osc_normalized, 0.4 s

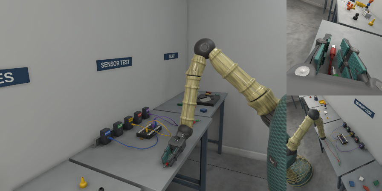R 643 -118 30, 48 81 -34, 86 -51 1, 26. Base. Camera 666 799 590, 9 -97 -23, -100 -9 -4

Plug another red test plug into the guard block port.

[0.000, 0.000, 0.000, 0.000, 0.000, 0.000, 0.99, 0.000, 0.000, 0.000]
